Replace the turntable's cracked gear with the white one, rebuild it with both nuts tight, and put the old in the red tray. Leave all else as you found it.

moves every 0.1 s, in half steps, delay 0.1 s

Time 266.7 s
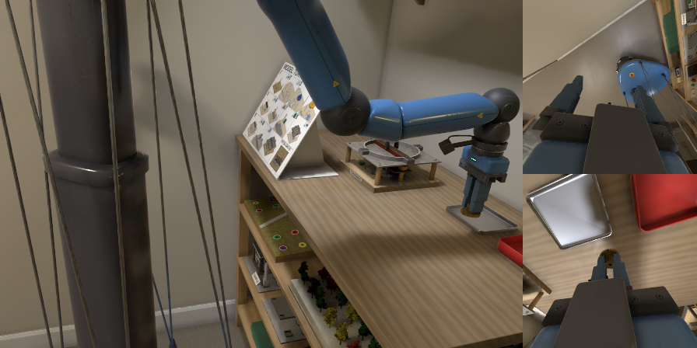C523 R623614468499600500514500401016e542559461 L379605579500600500592500460094e398570504

R563498424501520498500
R556498431501518498500
R548498440498516499500
R538498451498514499500
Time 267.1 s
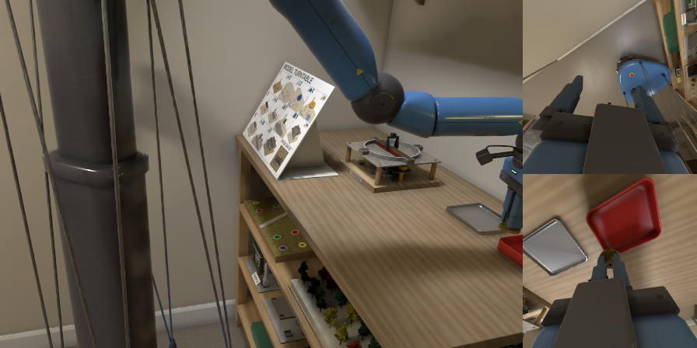C523 R636614452499600500499500400016e555550455 L379605578500600500592500460094e398570504

R531498463498510499500
R521498475500506500500
R511498486500504500500
hold
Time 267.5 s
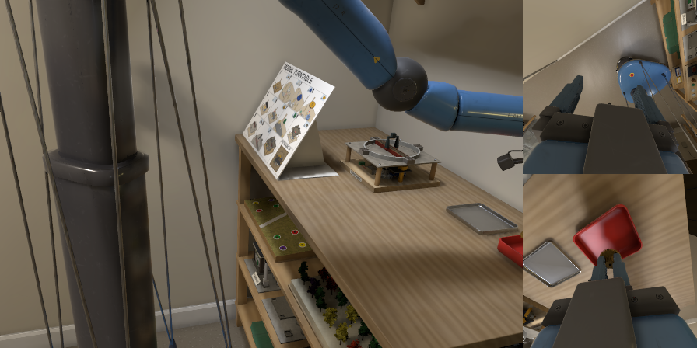C523 R642614444499600500492500400016e563542451 L379605578500600500592500460094e398570504

hold
R500500500
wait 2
R503512499501500498500
R504526500499500497500
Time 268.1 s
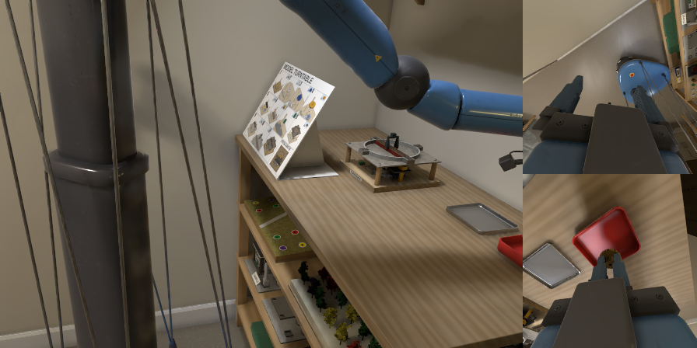C523 R643614444500600500492500400016e564542451 L379605579500600500592500460094e398570504

R507540500500500496500
R509546501500500496500
R507536500
R504522500499500497500
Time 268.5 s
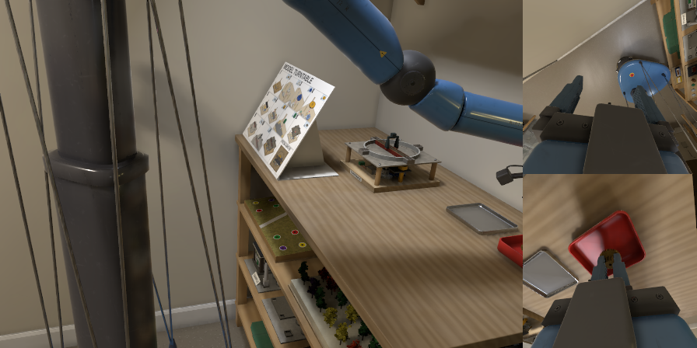C523 R644622444502600500492500400016e567538450 L379605579500600500592500460094e398570504

R502514501500500496500
R500512500500500496518
R498508499499500497500
hold
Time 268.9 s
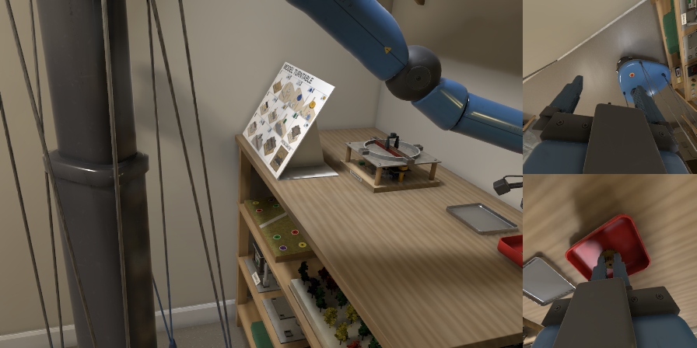C523 R645626444505600500492500400016e568537450 L379605579500600500592500460094e398570504

hold
hold
hold
hold
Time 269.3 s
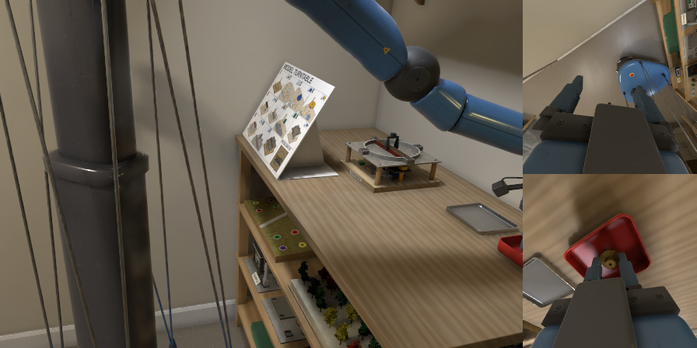C523 R645627444505600500492500400034e568538450 L379605579500600500592500460094e398570504

hold
hold
R500490500
R500476500501500503500
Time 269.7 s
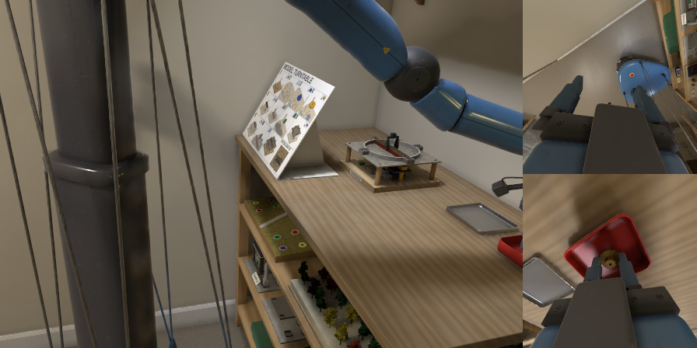C523 R644626444505600500492500400034e568538450 L379605579500600500592500460094e398570504

R500456500501500506500
R500438500500500507500
R500422500
R500414500501500503537
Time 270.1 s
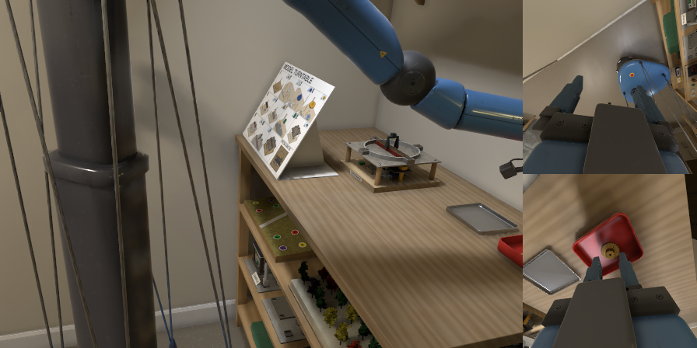C523 R645615444501600500492500400034e566539450 L379605578500600500592500460094e398570504

R500420500
R500430500
R500444500
R500456500
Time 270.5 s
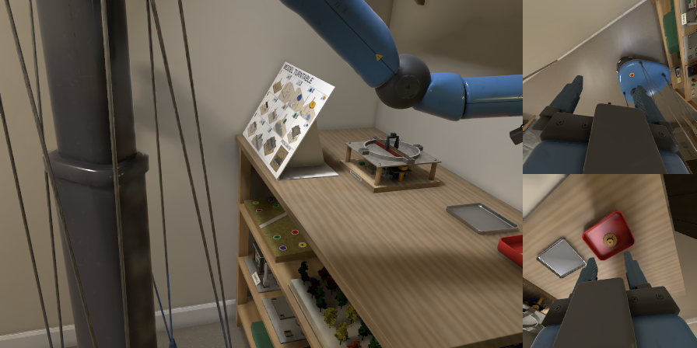C523 R645598444501600500492500400058e565541451 L379605579500600500592500460094e398570504

R500470500
R500482500
hold
hold
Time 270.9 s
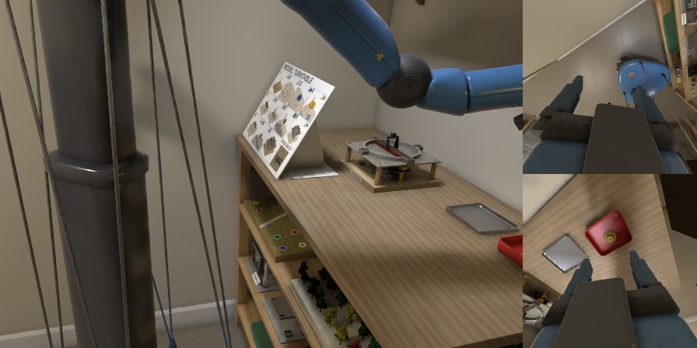C523 R645593444500600500492500400071e565541451 L379605579500600500592500460094e398570504

hold
R492498509500498500474
R480498520504496498500
R462498537509492496500
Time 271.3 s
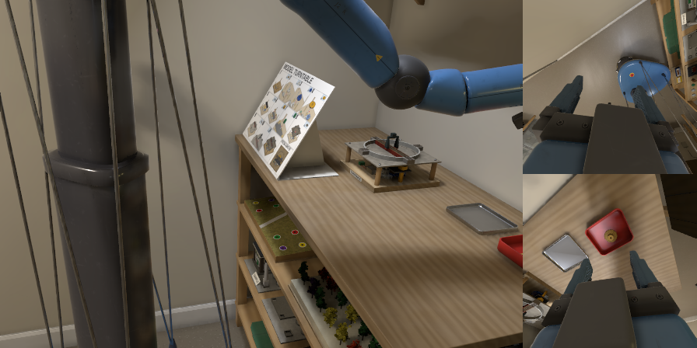C523 R643593445501600501493501400071e564541451 L380605578500600500592500460094e398570504

R444498554512490496500
R433496568515488495500
R425496576518486495500
R422496578519484493500
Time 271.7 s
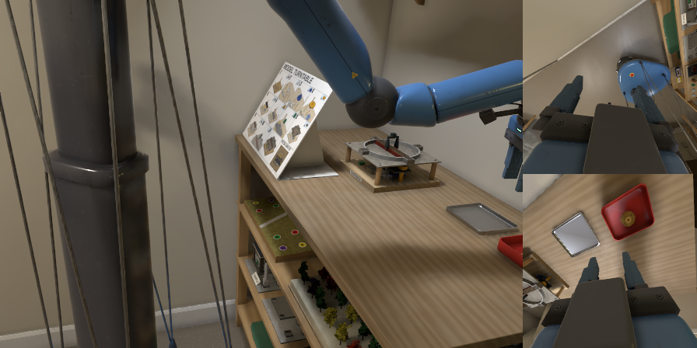C523 R631592458504599511501511401045e553552454 L379605579500600500592500460094e398570504

R422496578520482494500
R424496578520482494500
R424496578520482494500
R423494579521482492500
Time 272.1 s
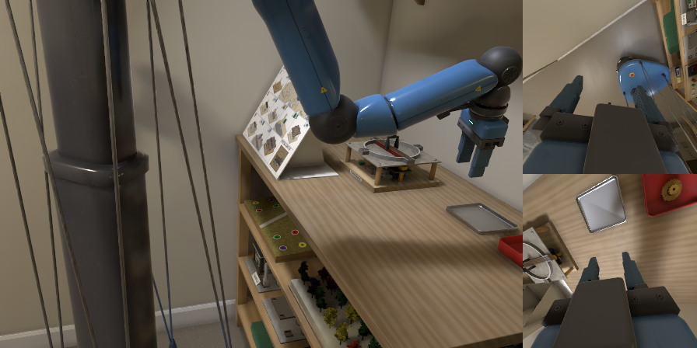C523 R614591475508596526515524404045e537562457 L379605579500600500592500460094e398570504

R422492578524480492500
R421494580524480492500
R421494580524480492500
R422492578524478492500
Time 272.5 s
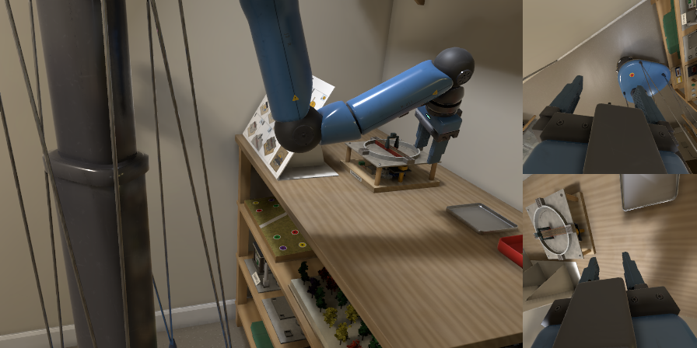C523 R596590493509590543531538413045e520567459 L379605579500600500592500460094e398570504

R424490578527476491500
R427490574527476491500
R429492571527478491500
R431490567528476489500
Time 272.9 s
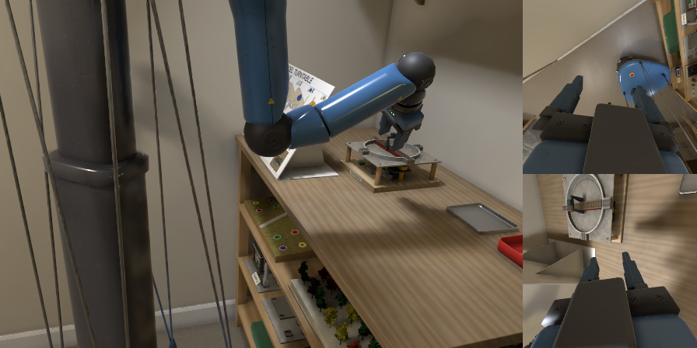C523 R580587509506580560548551428045e505570458 L379605579500600500592500460094e398570504

R436490563528476489500
R439490558528476489500
R444490554528476489500
R448488548527478491500
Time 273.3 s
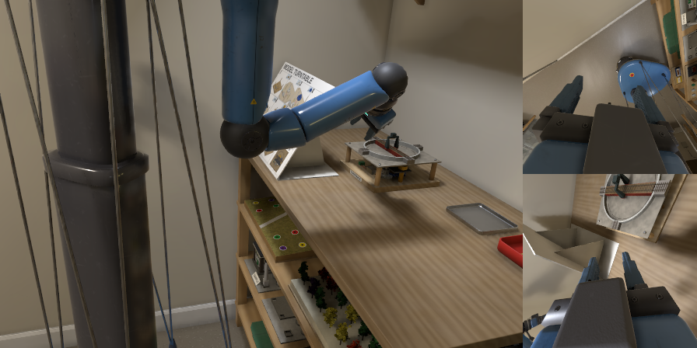C523 R565585523499565576564559450045e494570455 L379605579500600500592500460094e398570504

R453488544527478491500
R456490539528476489500
R459490535528476489500
R465488530528476489500
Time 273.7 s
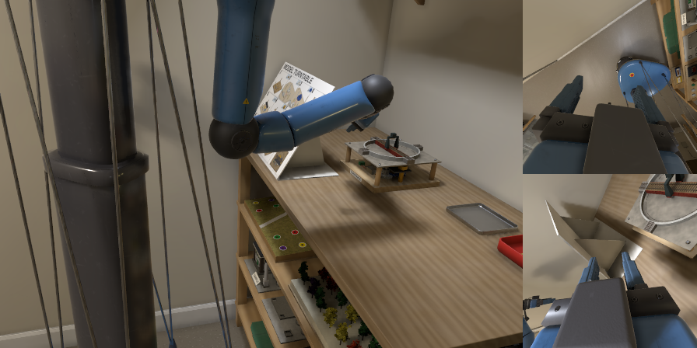C523 R555583533489549587575561475045e489569452 L379605579500600500592500460094e398570504

R468488524527476491500
R473488521527476491500
R476488515526476488500
R482490510525478490500
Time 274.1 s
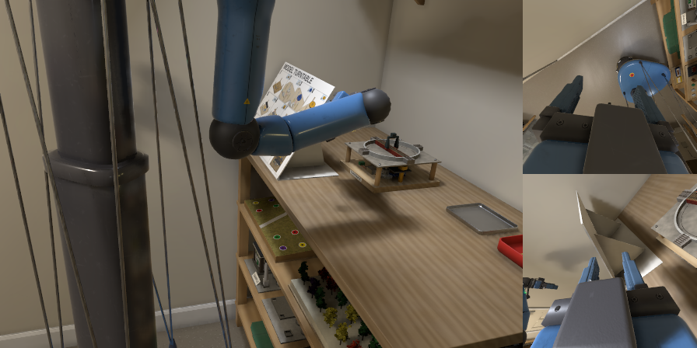C523 R548580538476531592582557502045e489569452 L379605579500600500592500460094e398570504

R487490506523480491500
R492492502516486494500
R494496501509490496500
R497498501506496499500
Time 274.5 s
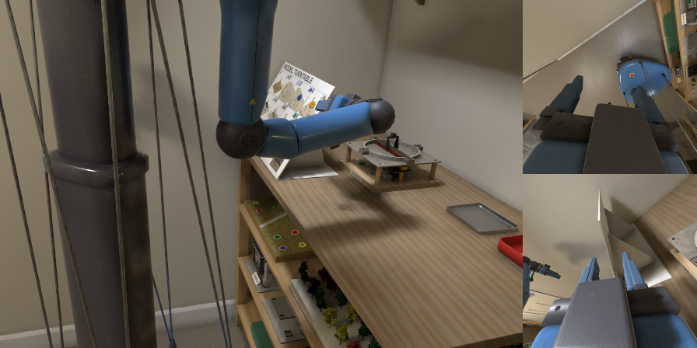C523 R545579539465519592584551521045e492570453 L379605579500600500592500460094e398570504

hold
hold
hold
R497500508
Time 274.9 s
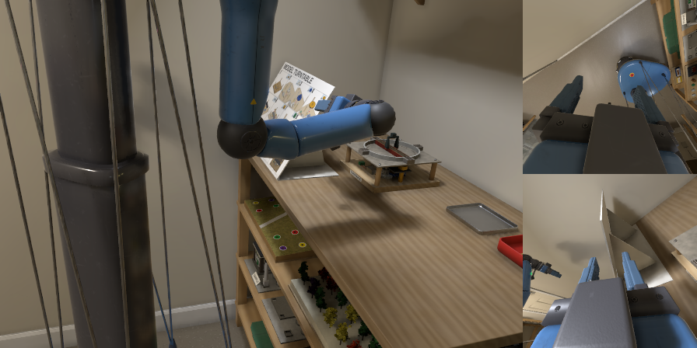C523 R545579539465518592584550522045e493570454 L379605579500600500592500460094e398570504

R493502519500498500500
R487506532
R483508541
R483508541
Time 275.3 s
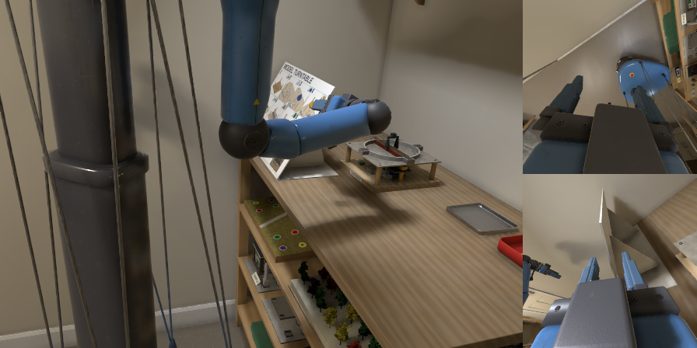C523 R543579544464518591584550523045e493570454 L379605578500600500592500460094e398570504

R485506535
R489506524
R494504513
R498500506
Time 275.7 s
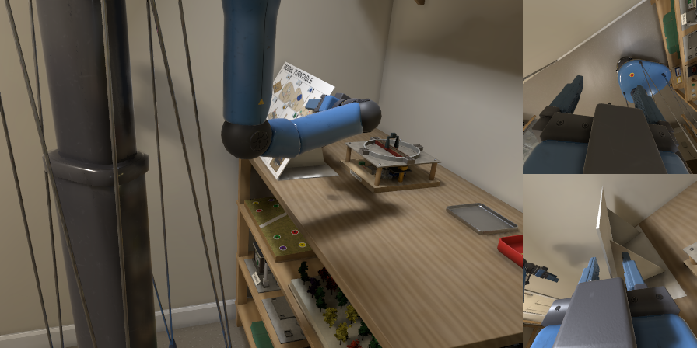C523 R540581551464518591584550523045e495570454 L379605579500600500592500460094e398570504

hold
hold
R500500500500500500460
R500500500500500500460
R500500500500500500460
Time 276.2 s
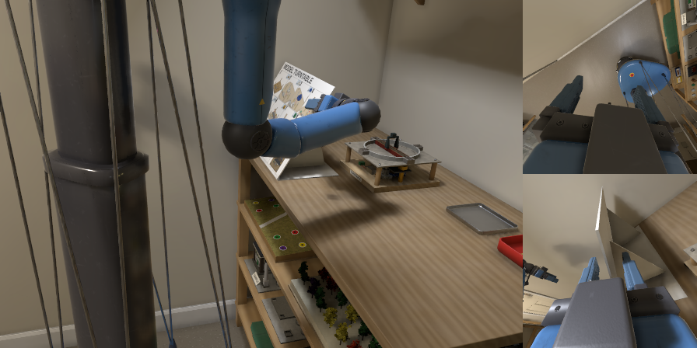C523 R540581552464518591584550523045e495570454 L379605579500600500592500460094e398570504

R499500497500500500465
hold
R500500500
hold
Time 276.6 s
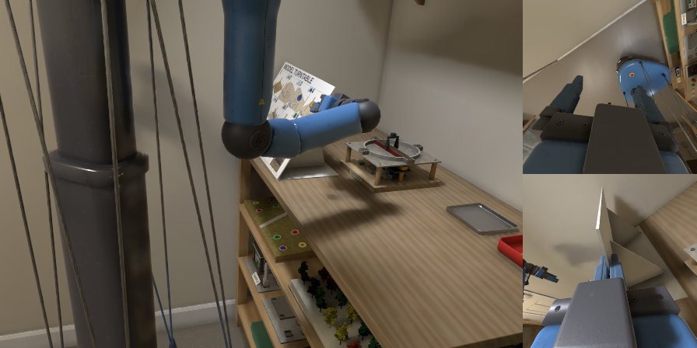C523 R540581552464518591584550523007e495570454 L379605579500600500592500460094e398570504

hold
R503500488
R508500472
R513500454
R517500440
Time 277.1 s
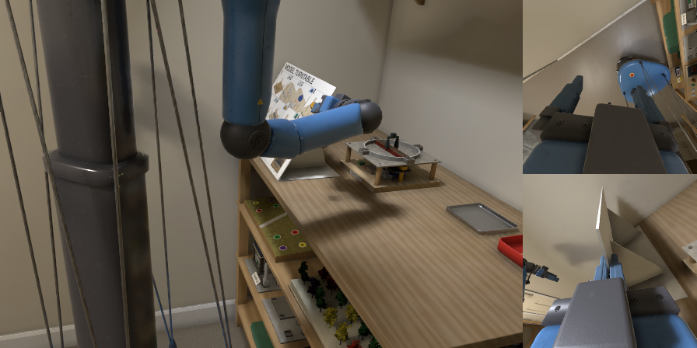C523 R541581549464518591583550523007e494570453 L379605579500600500592500460094e398570504

R519498434500498500500
R519498434
R517498440
R514498448
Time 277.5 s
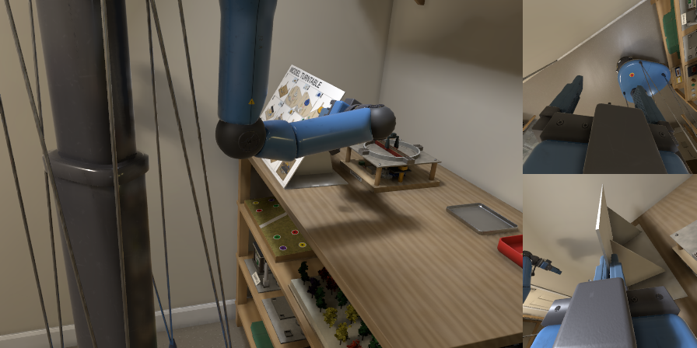C523 R545581535463519591583550524007e492570453 L379605578500600500592500460094e398570504

R509498463
R504498479
R502498489
hold
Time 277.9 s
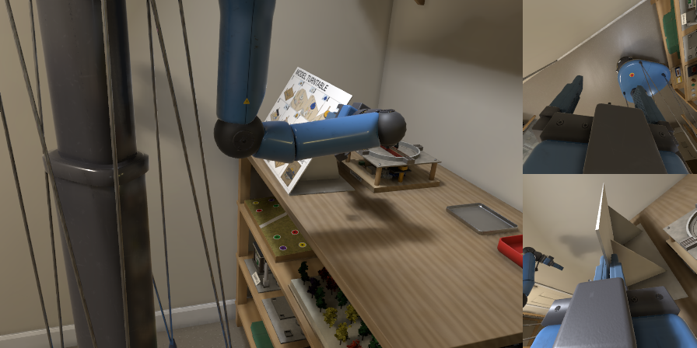C523 R547581527463519591583550523007e491570454 L379605579500600500592500460094e398570504

hold
hold
R500498500503500499537
hold
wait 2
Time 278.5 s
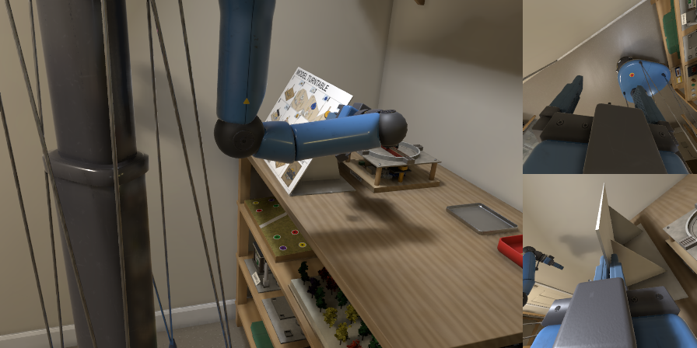C523 R547581526463519591583550524007e491570454 L379605579500600500592500460094e398570504

hold
hold
hold
hold
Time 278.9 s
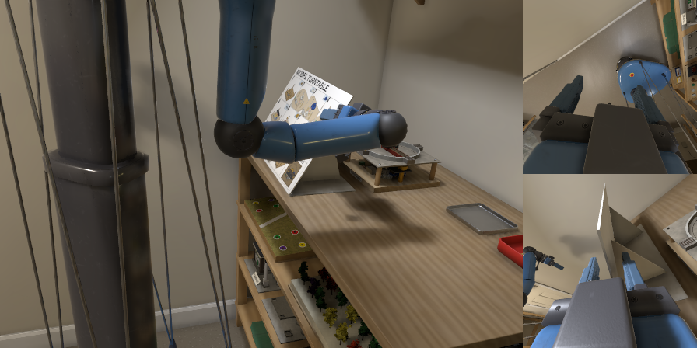C523 R547581526463518591583550524044e491570454 L379605579500600500592500460094e398570504

R502500494
R506498483
R513492468
R521488452
R526490448494502501500
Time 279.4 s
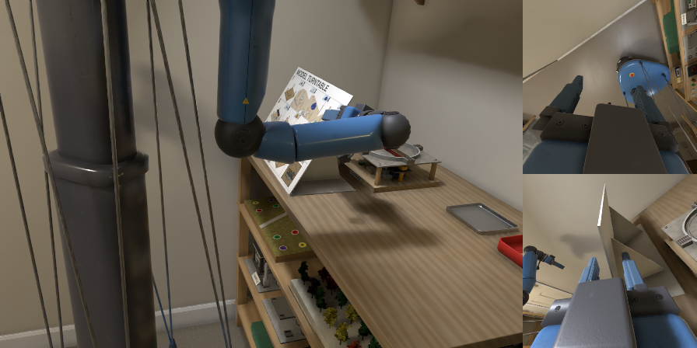C523 R548580522463518591583550524044e491570455 L379605579500600500592500460094e398570504

R531498458489504502500
R537504472482510503526
R541510484475514503500
R544512490470516502500
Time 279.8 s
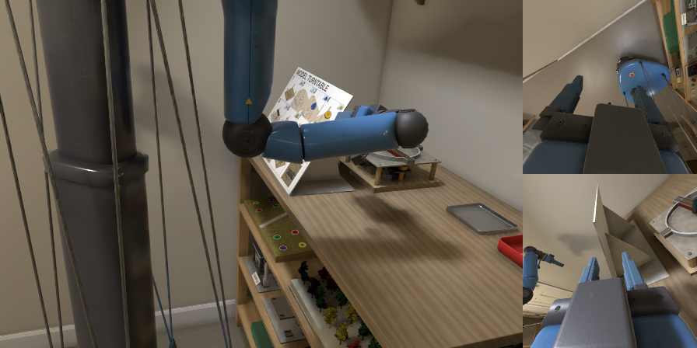C523 R555580513467525591584552516044e495570456 L379605578500600500592500460094e398570504

R546514491467518503500
R545514493467518503500
R545514493468518501500
R545514493468518501500
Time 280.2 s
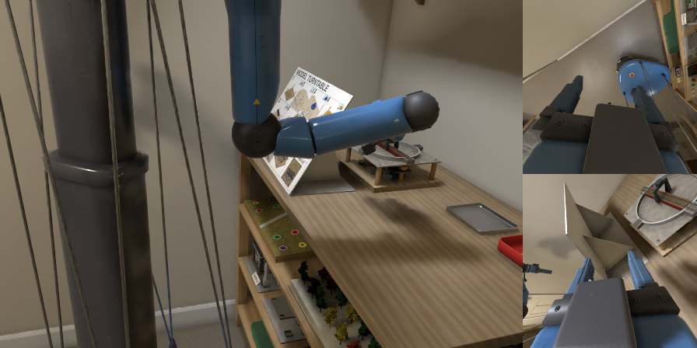C523 R565583511477546586583555493070e500570456 L379605579500600500592500460094e398570504

R545514493467518503500
R546514494467518503500
R545512496467518503500
R545512496469518504500
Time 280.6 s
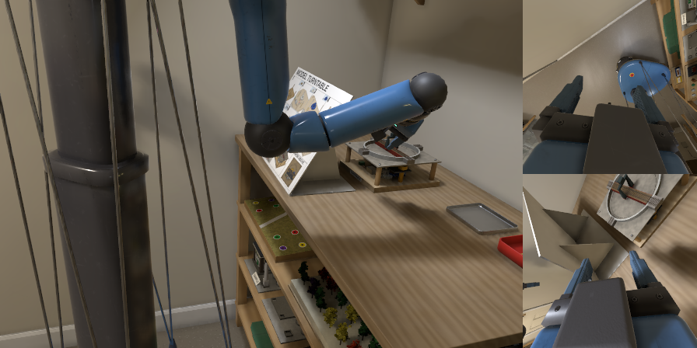C523 R575586510487565575579552468070e507570457 L379605578500600500592500460094e398570504

R544512497469518504500
R546512499467518503500
R545512500468518501500
R545510500468518501500
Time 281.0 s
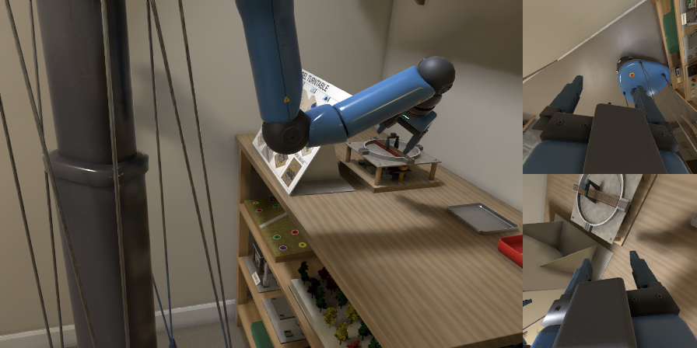C523 R586589509494581558572544446070e515568460 L379605578500600500592500460094e398570504

R545510500467518503500
R544510502467518503500
R543510504467518503500
R544508505468518501500
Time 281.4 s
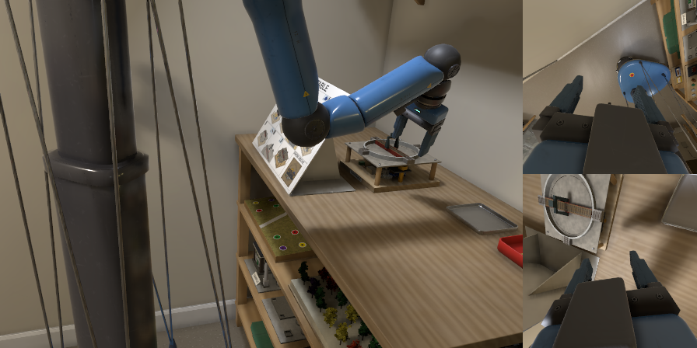C523 R595591509499593537562529427070e525566465 L379605579500600500592500460094e398570504

R544508505468518501500
R542508505470516502500
R541506507472516503500
R532504506477514502500
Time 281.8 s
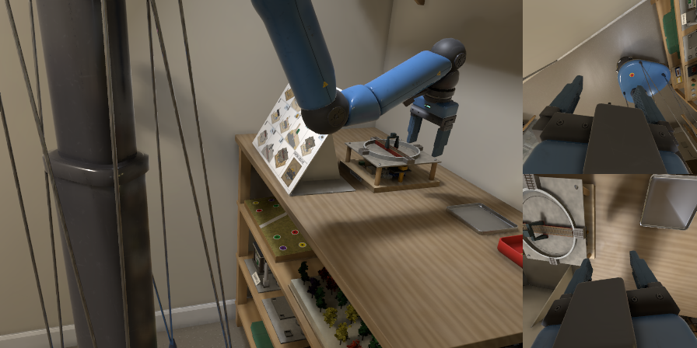C523 R605593510501599513551511415070e535561472 L379605579500600500592500460094e398570504

R520502506485508502500
R511502502491504499500
hold
R498498499500500500500
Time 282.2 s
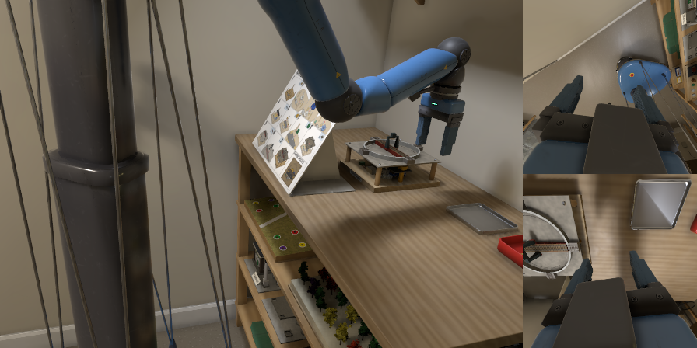C523 R610594512500600500545500410070e541556477 L380605579500600500592500460094e398570504

hold
hold
hold
hold
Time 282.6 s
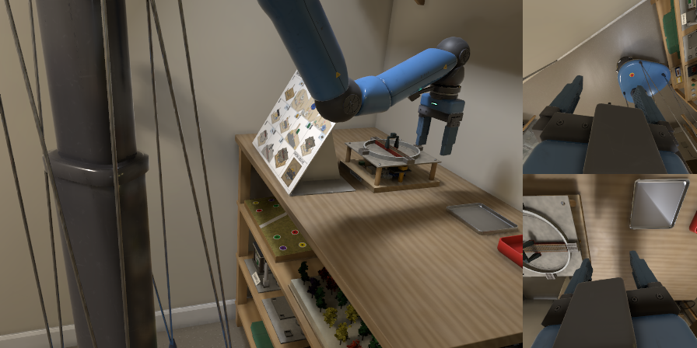C523 R610594511500600500545500410070e541556477 L379605578500600500592500460094e398570504

hold
hold
hold
hold
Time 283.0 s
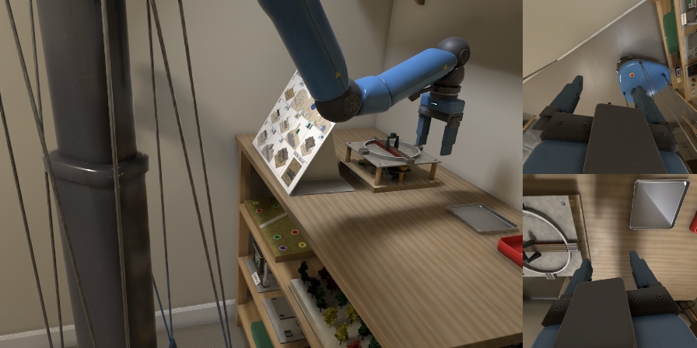C523 R610594512500600500545500410070e541556477 L379605579500600500592500460094e398570504

hold
hold
hold
hold
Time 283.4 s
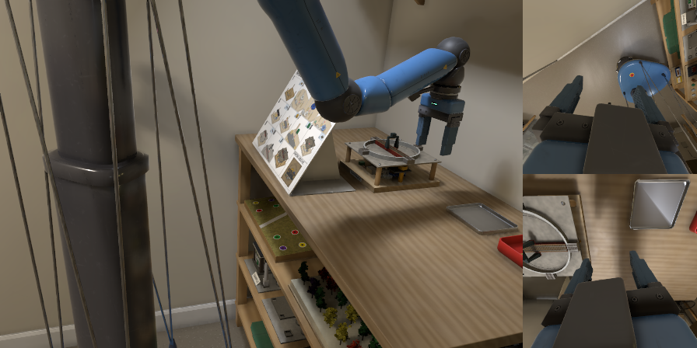C523 R610594512500600500545500410070e541556477 L379605579500600500592500460094e398570504

done
